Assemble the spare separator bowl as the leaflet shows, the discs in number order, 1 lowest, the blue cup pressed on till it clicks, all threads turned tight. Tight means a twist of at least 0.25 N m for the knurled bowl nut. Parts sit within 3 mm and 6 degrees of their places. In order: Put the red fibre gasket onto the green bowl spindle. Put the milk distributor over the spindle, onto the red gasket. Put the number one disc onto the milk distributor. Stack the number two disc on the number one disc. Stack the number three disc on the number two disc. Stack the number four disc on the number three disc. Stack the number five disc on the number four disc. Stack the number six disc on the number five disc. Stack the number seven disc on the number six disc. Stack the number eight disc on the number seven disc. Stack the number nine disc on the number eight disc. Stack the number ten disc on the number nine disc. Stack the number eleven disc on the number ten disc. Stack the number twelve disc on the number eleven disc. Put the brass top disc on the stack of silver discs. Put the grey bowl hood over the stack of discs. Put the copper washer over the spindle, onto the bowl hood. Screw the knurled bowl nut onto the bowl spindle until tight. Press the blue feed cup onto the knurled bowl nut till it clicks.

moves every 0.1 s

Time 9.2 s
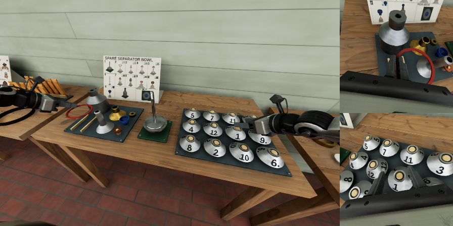C539 R581589342472564571593500537058e622522243 L380581370542564564583500445006e374532266

L548472498500504500500
L550474498500504499500
L550474498500504499500
L551475498500504500500
L551475498500504500500
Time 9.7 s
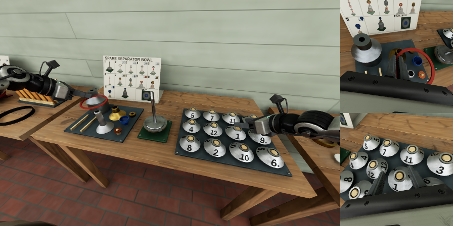C539 R581589342472564571593500537058e622522243 L407567369546565561579501439006e373529264

L551474498500504499500
L551474498500503499500
L551475498500503499500
L551475498500504500500
L551476498500504500500e511511528
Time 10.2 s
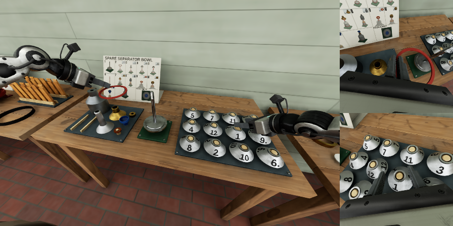C539 R581589342472564571593500537058e622522243 L435553367551564558575500434006e376535272

L552479497500504499500
L554484496500504499500
L555492495500504500500
L555500495500504500500
L551510495500504500500
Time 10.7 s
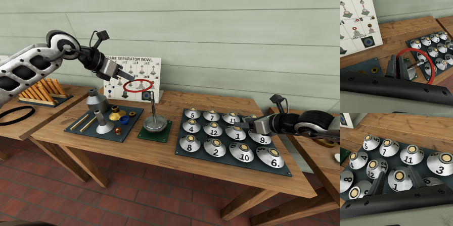C539 R581589342472564571593500537058e622522243 L464546365555564554570500429006e386540289

L534529497
L516546498
L504556499
L500556499
L499555500
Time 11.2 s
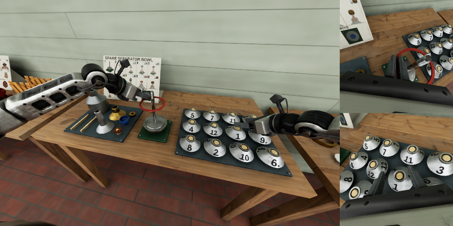C539 R581589342472564571593500537058e622522243 L473570364556564552568500427006e388547289

L499552500e499509495
L499541500e500507497
L499528500
L500515499
hold
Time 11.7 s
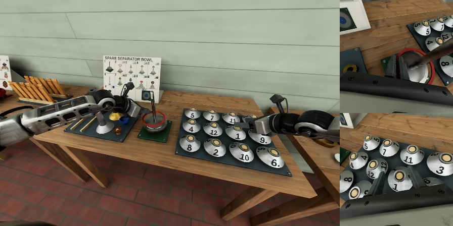C539 R581589342472564571593500537058e622522243 L473589364556564553568500427006e388552287

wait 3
L500500500
hold
L499500500
hold
hold
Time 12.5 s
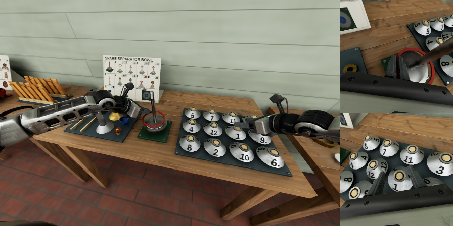C539 R581589342472564571593500537058e622522243 L473589364556564553568500427006e388551287

hold
L502506502501500501500
L503512503502500502500
L503512502502500502500
L502509501
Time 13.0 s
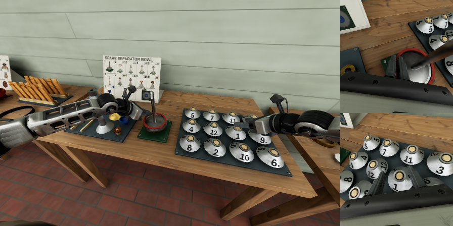C539 R581589342472564571593500537058e622522243 L474593364555564554568503427006e389553288

L501508500
L500507500
L500504500
hold
hold
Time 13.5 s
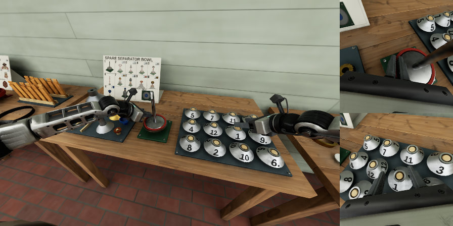C539 R581589342472564571593500537058e622522243 L474595365554564554568503427006e390554288

L500500500500500501540
hold
L503501498500501500500
R500500500
L500500498
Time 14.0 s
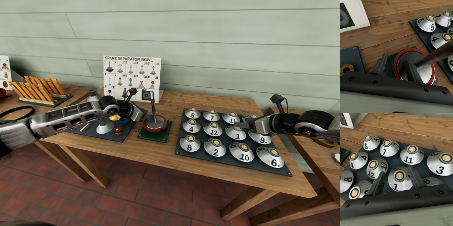C539 R581589342472564571593500537058e622522243 L474595365554564554568504427045e390554288

L495492494
L487482489
L474473487
L463471487
L455473490499500499500
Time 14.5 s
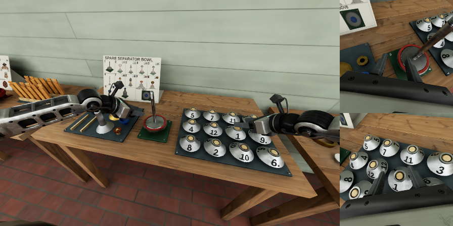C539 R580589342471564571593500537058e622522243 L461583359554564554568504427046e381545280

L450477493
L448482495499500499500
L447487495
L446492494499500499500
L446497494
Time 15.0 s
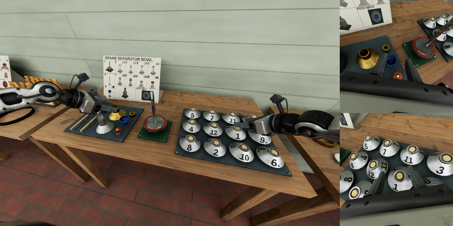C539 R580589342471564571593500537058e622522243 L432576356555564553569501427046e373529263

L447501494499501499500
L450504494499501499500
L460504495
L473503497
L487502498
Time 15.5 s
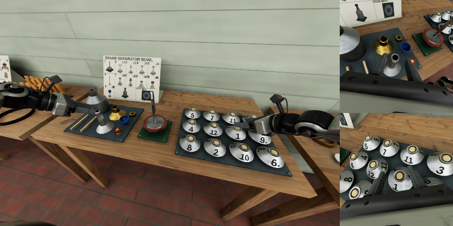C539 R580589342471564571593500537058e622522243 L411577354556564552568500427046e372523256

hold
L500500500
hold
L501502501
L504511504
L507520507
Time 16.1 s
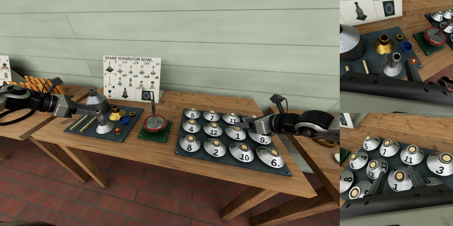C539 R580589342472564571593500537058e622522243 L412581355556565552568500427046e372524257

L508522508
L508519506
L507516505
L505513505
L502508503
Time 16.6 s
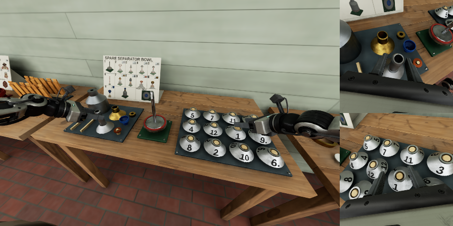C539 R580589342472564571593500537058e622522243 L415589358556564552568500427046e373529262

L501503501
hold
hold
L500500500500500500460
L500500500500500500460
L500500500500500500463
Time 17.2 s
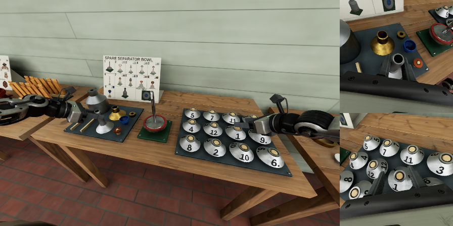C539 R580589342472564571593500537058e622522243 L416590358556565552568500427026e373529263

hold
L500498500
L501487500
L504474500
L515463500
L528459499
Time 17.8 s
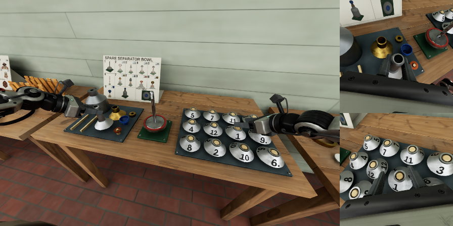C539 R580588342472564571593500537058e622522243 L418581358556565552568500427027e373527261

L536458499
L539458499
L540459500
L539460500
L539459500
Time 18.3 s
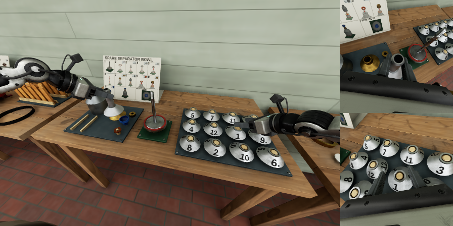C539 R580589342472564571593500537058e622522243 L439559357555565552568501427027e374530265

L540459499e509517530
L540459499e515514536
L540460500e519511539
L542463499e524507542
L545468499e530502544
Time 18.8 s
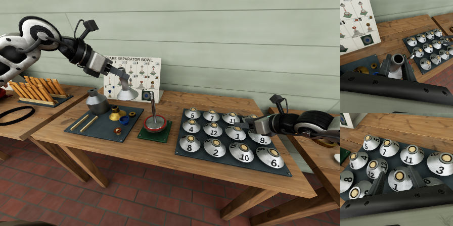C539 R580589342472564571593500537058e622522243 L460538356556565552568500427027e383537285

L548479499e531500540
L548489499
L540498498
L528501499
L514501499
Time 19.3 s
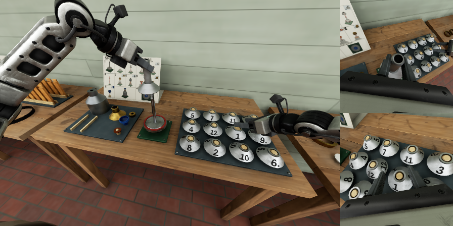C539 R580589342472564571593500537058e622522243 L482532356556565552568500427027e397537301

hold
hold
hold
L501503499
L501507499499500500500
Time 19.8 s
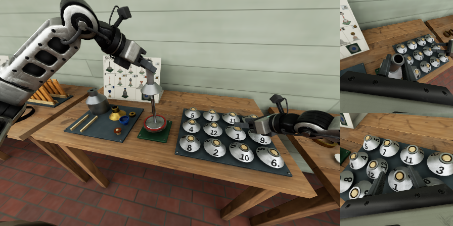C539 R580589342472564571593500537058e622522243 L484533355556564552568500427027e398537301

L501510499
L500511500
L500516499
L499522500
L499531500
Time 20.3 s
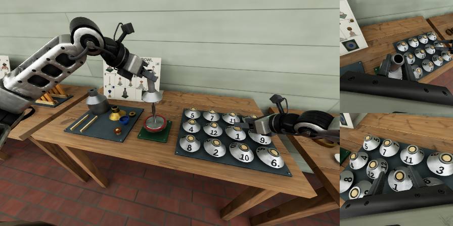C539 R580589342472564571593500537058e622522243 L484541355556565552568499427027e396540299

L500537500
L500540499
L500540499
L500541499
L500540499
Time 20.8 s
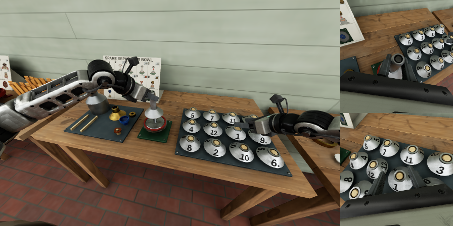C539 R580589342472564571593500537058e622522243 L484565355556565552568500427027e392548294

L500535500
L500530500
L500522499
L500513500
L500505499
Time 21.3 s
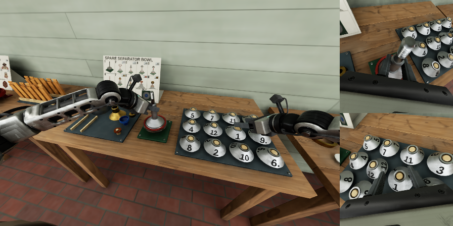C539 R580589342472564571593500537058e622522243 L484577355556565552568500427027e391552291

hold
hold
L500502500499500500533
hold
hold
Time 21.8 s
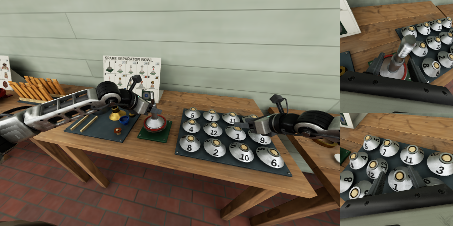C539 R580589342472564571593500537058e622522243 L484578355556565552568499427060e391553291

hold
L499499499
L492497492
L483494486
L471493484
L461495487500499500500
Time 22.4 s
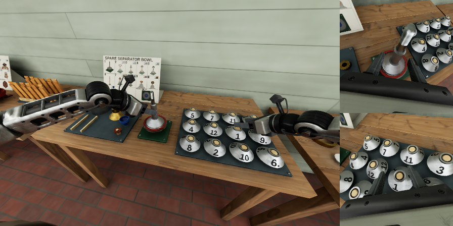C539 R580589342471564571593500537058e622522243 L477576351556565552568499427060e385548284

L456502502500498500500
L456508518500498500500
L456511527500498500500
L456512528500498500500
L456512527500498500500
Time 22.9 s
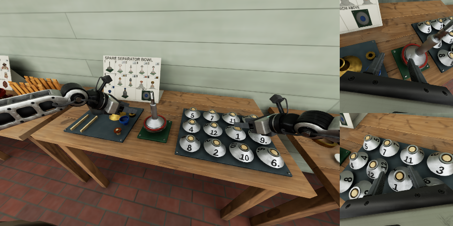C539 R580589342471564571593500537058e622522243 L453580359554565554571499430060e377540274

L456512527500498500500
L456511527501497500500
L457512526
L458512525500498501500
L461511524500498501500
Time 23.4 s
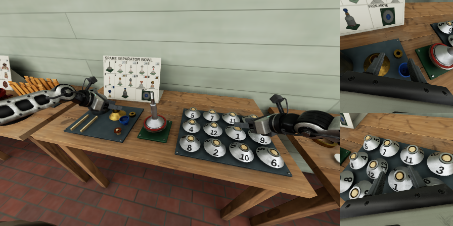C539 R580589342472564571593500537058e622522243 L430586374552565556574499432060e378542275

L470508519500498500500e505505509
L479506513
L489502507
hold
hold
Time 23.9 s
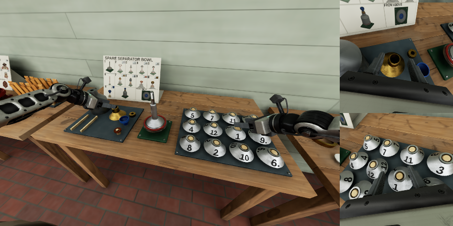C539 R580589342472564571593500537058e622522243 L420589380551565557575499434060e380544278

hold
R500510504
R500520507e498517509
R500522505e499517506
R501517502
